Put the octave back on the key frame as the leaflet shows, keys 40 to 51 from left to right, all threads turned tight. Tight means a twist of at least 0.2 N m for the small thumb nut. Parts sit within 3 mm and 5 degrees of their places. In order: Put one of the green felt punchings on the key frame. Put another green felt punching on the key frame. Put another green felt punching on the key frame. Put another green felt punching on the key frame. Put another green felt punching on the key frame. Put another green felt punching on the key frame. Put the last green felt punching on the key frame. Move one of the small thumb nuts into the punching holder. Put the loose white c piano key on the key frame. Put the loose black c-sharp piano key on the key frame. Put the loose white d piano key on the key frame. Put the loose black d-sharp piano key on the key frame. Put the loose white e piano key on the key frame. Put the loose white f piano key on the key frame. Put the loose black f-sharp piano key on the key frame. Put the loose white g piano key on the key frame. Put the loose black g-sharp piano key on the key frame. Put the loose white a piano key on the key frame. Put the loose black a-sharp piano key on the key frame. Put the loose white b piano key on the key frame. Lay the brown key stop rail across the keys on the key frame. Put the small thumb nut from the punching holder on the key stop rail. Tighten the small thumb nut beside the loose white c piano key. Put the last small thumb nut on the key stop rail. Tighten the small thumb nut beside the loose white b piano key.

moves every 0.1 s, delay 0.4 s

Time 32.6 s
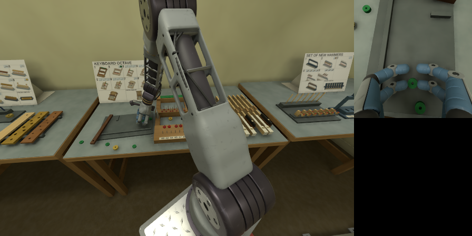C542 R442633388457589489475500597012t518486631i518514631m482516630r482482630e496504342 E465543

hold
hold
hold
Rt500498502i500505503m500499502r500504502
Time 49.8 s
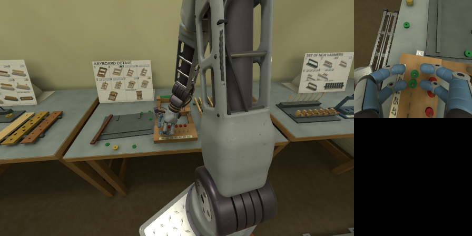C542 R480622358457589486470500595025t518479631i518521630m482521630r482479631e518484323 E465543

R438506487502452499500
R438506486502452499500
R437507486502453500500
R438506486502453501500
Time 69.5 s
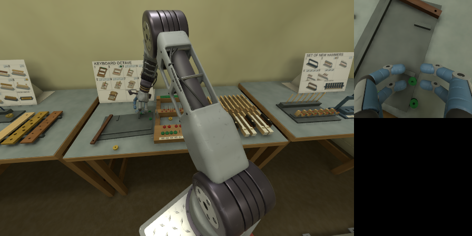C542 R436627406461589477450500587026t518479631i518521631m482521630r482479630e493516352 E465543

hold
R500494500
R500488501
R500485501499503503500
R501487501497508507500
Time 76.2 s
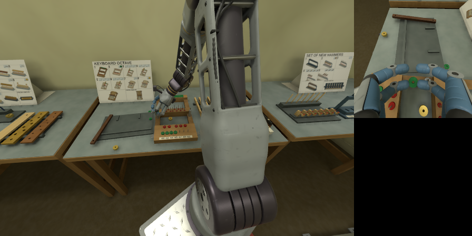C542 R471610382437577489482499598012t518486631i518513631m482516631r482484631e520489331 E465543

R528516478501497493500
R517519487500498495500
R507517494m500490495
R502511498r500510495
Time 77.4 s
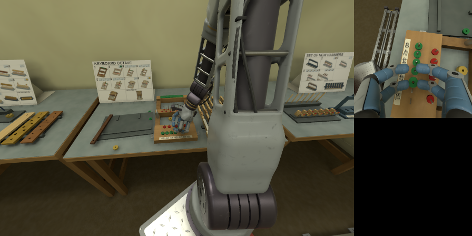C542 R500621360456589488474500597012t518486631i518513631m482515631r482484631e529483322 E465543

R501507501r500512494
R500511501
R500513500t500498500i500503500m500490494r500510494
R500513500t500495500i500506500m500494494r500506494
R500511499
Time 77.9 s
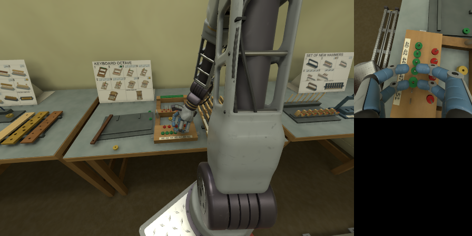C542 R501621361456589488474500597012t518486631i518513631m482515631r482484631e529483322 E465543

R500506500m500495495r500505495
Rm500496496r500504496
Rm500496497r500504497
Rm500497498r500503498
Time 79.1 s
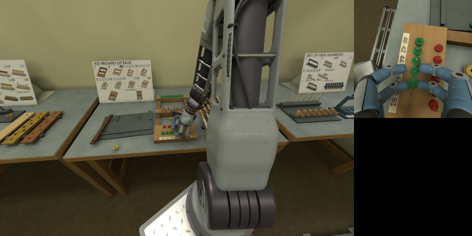C542 R500628361456589488474500597023t518481631i518519631m482516628r482484628e529487329 E465543

Rm500505501r500496501
hold
Rm500504501
hold
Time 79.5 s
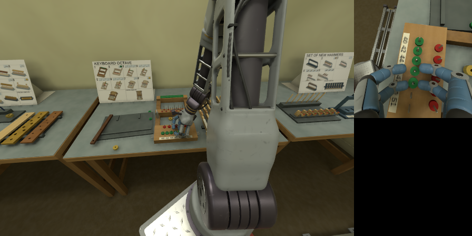C542 R501628361456589488474500597023t518480631i518520631m482517629r482483629e529487328 E465543

hold
Rr500499500
hold
hold
R500499500
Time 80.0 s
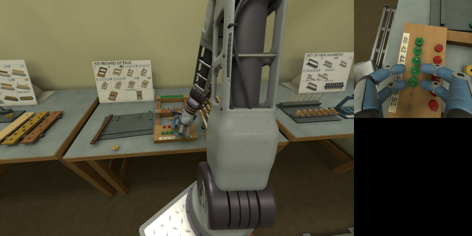C542 R501628361456589488474500597027t518479631i518521631m482523631r482479630e529487329 E465543

R500492500m500499500
R500483500
R500471500
R500462500m500499500
R499457501
R497457504500501500500
R492460512501502500500
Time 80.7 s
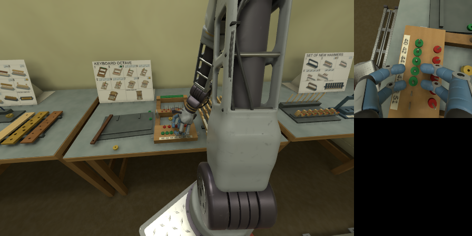C542 R501624361456589488474500597027t518479631i518521631m482522631r482478630e529485325 E465543

R485467521501503500500t500498500i500502500m500502500r500498500
R475482532501506501500t500495500i500505500m500505500r500495500
R468496541501508501500t500491500i500509500m500509500r500492500
R465506547502509501500t500490502i500511502m500511502r500489502
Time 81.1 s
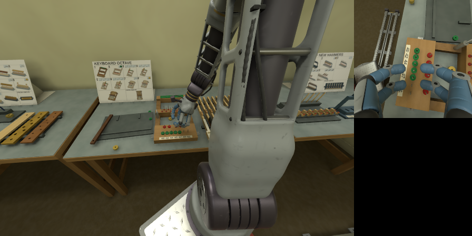C542 R500607361456589489475500597027t518479631i518521631m482522631r482478630e529477310 E465543

R464509549502509501500t500489507i500512507m500512507r500488507
R463511549502509501500t500490510i500512511m500512511r500488511
R463511549503509500500t500491512i500508512m500508512r500490513
R464510548503509500500t500494509i500507510m500507510r500493510
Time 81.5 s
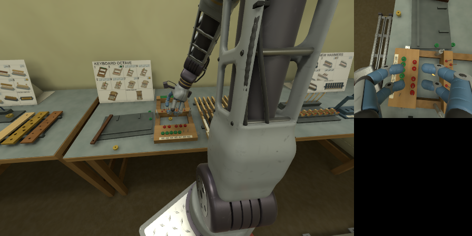C542 R490598374455589494483498598035t518474631i518525631m482526631r482474630e526478310 E465543

R464510548503509501500i500504505m500503505
R463511549503509501500i500502502
R464513548503509500500
R467521544503509500500
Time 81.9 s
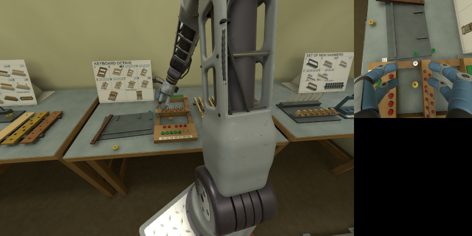C542 R475602395455589501495496600064t518461641i518540641m482541641r482459641e519485324 E465543

R472529537503508500500t500498500
R482535525
R491535513502502501500t500499500
R497528505
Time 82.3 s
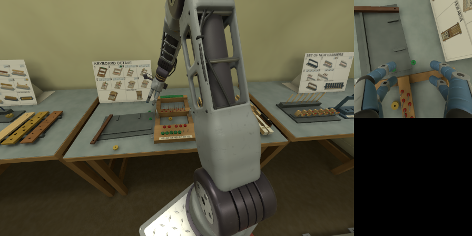C542 R459606415456589510508493599070t518458647i518544646m482544646r482456647e510495337 E465543

R500518501501501500500
R501509500
hold
hold
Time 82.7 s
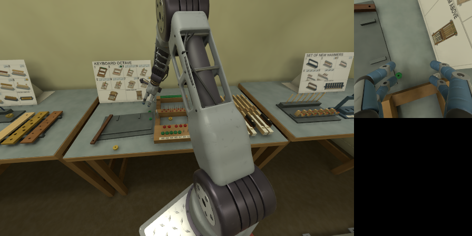C542 R451619427456589515515491598072t518456647i518544646m482544646r482456647e503506347 E465543

hold
hold
R500494500
R500489500
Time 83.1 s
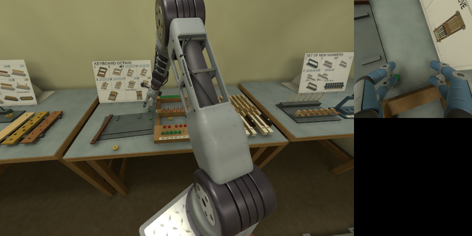C542 R451624427456589516516490598072t518456647i518544646m482544646r482456647e503509349 E465543

R500487500
R500490500
R500499499
R500509498
R500514498
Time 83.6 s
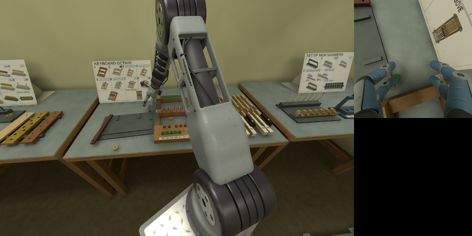C542 R451622427456589516516490598072t518456647i518544646m482544646r482456647e503507348 E465543

R500510499
R500506500
hold
hold
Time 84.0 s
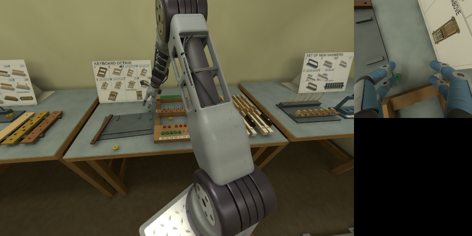C542 R451621427456589516516490598072t518456647i518544646m482544646r482456647e503507348 E465543

hold
hold
R500505500
R500509499499500500500
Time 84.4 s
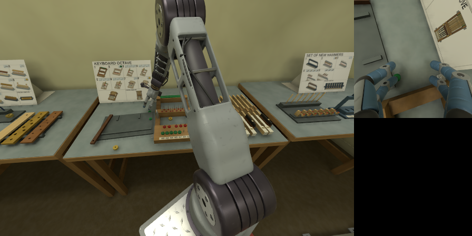C542 R451624426456589516516490598072t518456647i518544646m482544646r482456647e503508349 E465543

R500512499
R500511500
R500510500
R500507500
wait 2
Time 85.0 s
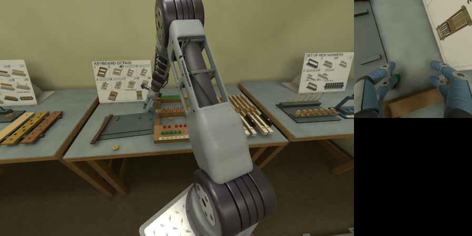C542 R451627426456589515516491598072t518456647i518544646m482544646r482456647e502510350 E465543

R500505500r500497500
R499505500
R497505501r500497501
R496505501
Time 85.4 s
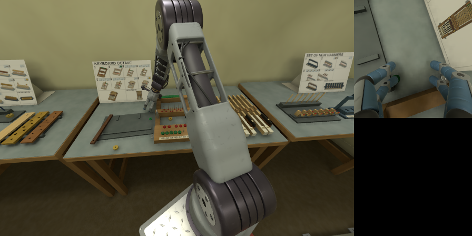C542 R450629426456589515516492598072t518456647i518544646m482544646r482458646e502511351 E465543

R493505502r500497502
R490505504
R489505504
R490505503
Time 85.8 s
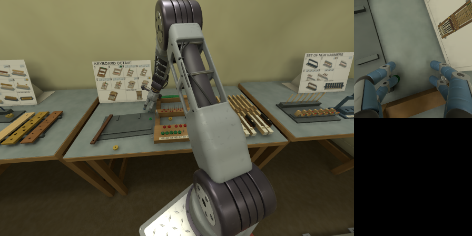C542 R450629427456589514516492598072t518456647i518544646m482544646r482457645e502512352 E465543

R493505502
R496505501r500500502
hold
Rr500501502
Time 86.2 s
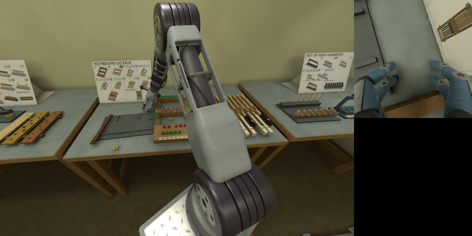C542 R448629428457589514515492599072t518456647i518544646m482544646r482455646e500513352 E465543

hold
R498504500
R498499500r500502501
R498492500502499500500t500502498i500498498m500498498
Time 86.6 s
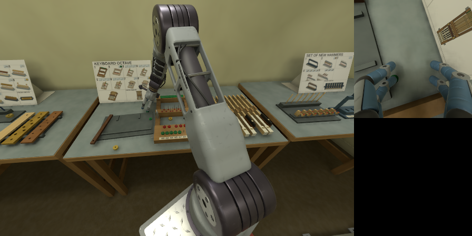C542 R446629428457589514516492598072t518456647i518544646m482544646r482454646e500514353 E465543

R499485499502494501500t500505493i500494493m500495493r500505495
R501483497500487501500t500508489i500491489m500492489r500507490
R501490494499476500500t500510486i500490486m500490486r500509485
R501498491498466500500t500510490i500490490m500490490r500509487
R502502489497460500500t500507495i500490495m500490495r500510492
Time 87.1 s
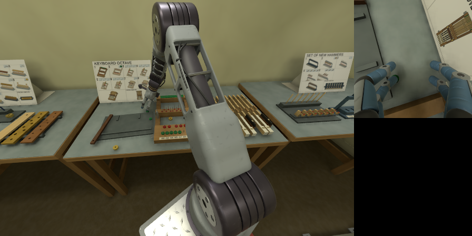C542 R446627428456589514514491599069t518457646i518543645m482542645r482456648e500513352 E465543

R502503489497457500500i500490499m500490499r500510497
R501503489498456499500t500502500i500495500m500495500r500506499
R501503488498456499500t500503500i500496500m500496500r500505500
R501502488498456498500t500506500m500498500r500504500
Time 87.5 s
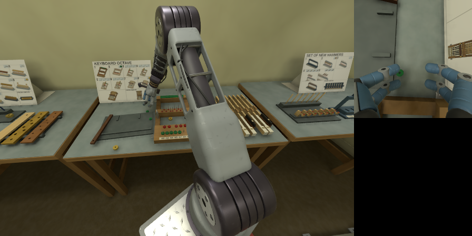C542 R446624424454589495475493597044t518470631i518530631m482530631r482468632e501514354 E465543

R500503488498457498500t500504499i500498499m500498499r500502499
R499503487498459498500t500505498i500495498m500495498r500504498
R499503488499463498500t500501500i500499500m500499500r500501500
R499506491500470498500i500498500m500499500r500502500
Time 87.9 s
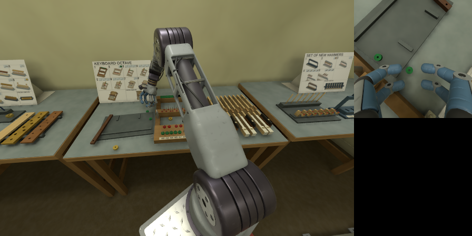C542 R448624419469589467422496562033t518473631i518523631m482523631r482476631e498526360 E465543

R500510494500478499500t500502500i500496499m500496499r500505499
R500513496499488499500t500501500i500502500m500501500r500500501
R500511498m500502501
R500508499r500497501
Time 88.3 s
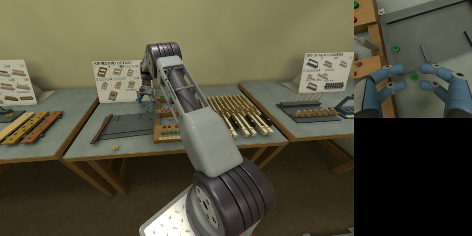C542 R448626413495589455400499509025t518478630i518520630m482520630r482479630e490536362 E465543

Rt500499500
hold
hold
hold
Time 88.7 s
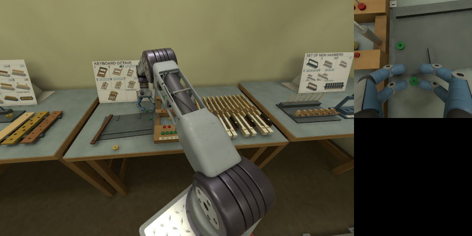C542 R449630412503589454400500494025t518479630i518521630m482520630r482480631e486540362 E465543

R500505500
R499510500
R499512499501499500500
R499510499
R500506500500500500500
R500504501
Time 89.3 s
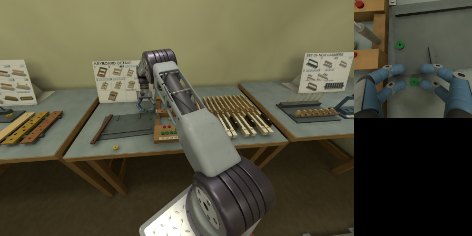C542 R448632412503589454400500494027t518478630i518522630m482521631r482479631e486541362 E465543

Rt500504501i500497501m500497501r500503501
Rt500506500i500496500m500496501r500504501
Ri500495500
Rt500504500i500495500m500496501r500504501
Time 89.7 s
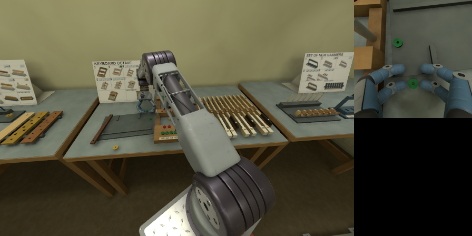C542 R448635412503589455400500493027t518478630i518522630m482521630r482479630e485542363 E465543

Ri500496500m500496501r500504501
Rt500498499i500499499m500499500r500501500
Rt500500499i500497498m500497499r500504499
Rt500501498i500496498m500496498r500504498
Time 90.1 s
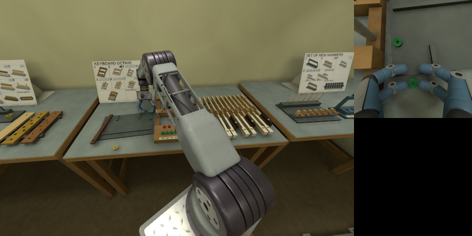C542 R448635412503589455400500494018t518484630i518518630m482517630r482482630e485542363 E465543

Rm500495499r500505499
Rt500502499i500497499m500495499r500505499
Rt500501500
hold
hold
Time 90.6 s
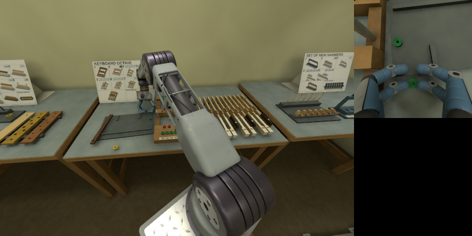C542 R448635412503589455400500494012t518485629i518513629m482516629r482484629e485542363 E465543

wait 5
R500497499
R500490499
R500484500
R500481500t500501500i500499500m500495498r500505498
R501479500t500501499i500498499m500494497r500506497
R501478500t500502499i500497499m500493496r500507496
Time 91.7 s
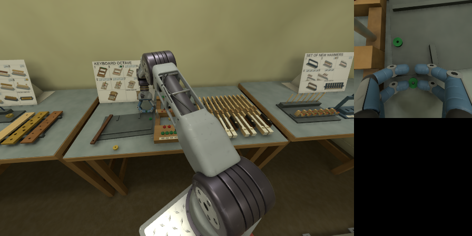C542 R448634412503589455400500494009t518486629i518511628m482516630r482484630e485542363 E465543

R503476498500502500500m500492496r500508496
R506473495500504500500t500499502i500505503m500498500r500502500
R513472489500509500500
R522474482500515500500i500505503m500498501r500503501
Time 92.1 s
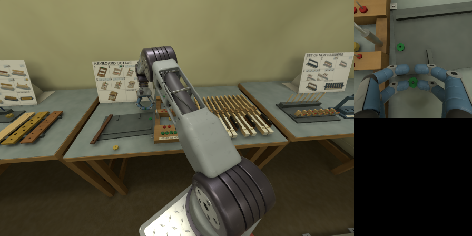C542 R448627412503589455400500494007t518487629i518510628m482515630r482484630e486538361 E465543

R534480472500523500500r500503500
R543489464500529500500
R547494459499532500500m500497499r500503499
R548496458499533500500
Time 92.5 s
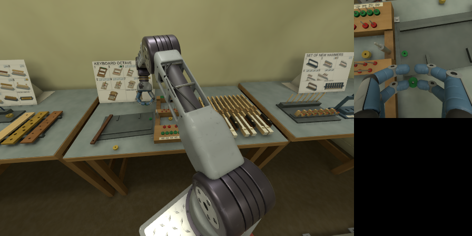C542 R451616409500589455400500500009t518487630i518512630m482515631r482484631e490528358 E465543

R549497457500533500500r500504498
R550498457500533499500m500496498
R549498457499533499500
R548498457499533500500r500504497
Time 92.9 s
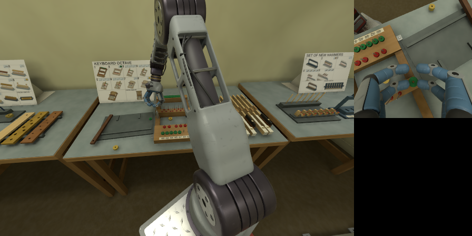C542 R467610395482589459408500539011t518486630i518514631m482515632r482485632e505505346 E465543

R545500459500531500500m500496497r500505497
R540505463500527499500
R529515473499520499500m500495497r500505497
R518524484499512499500m500495497
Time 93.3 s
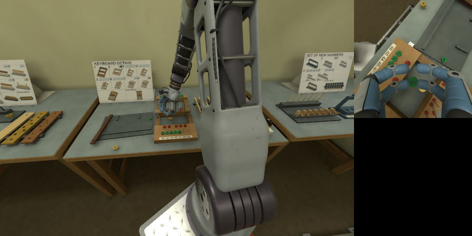C542 R487610378464589472438500578012t518486630i518514631m482515632r482485632e521488330 E465543

R508524493499505499500
R503516497m500494497r500506496
R500508499500500500500
R500503500
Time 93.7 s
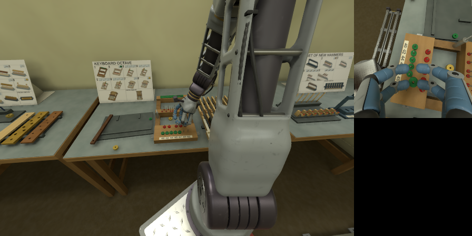C542 R504612363456589488473499596012t518486630i518514631m482516631r482485631e531480316 E465543

hold
Rm500493497r500507497
hold
Rm500493496
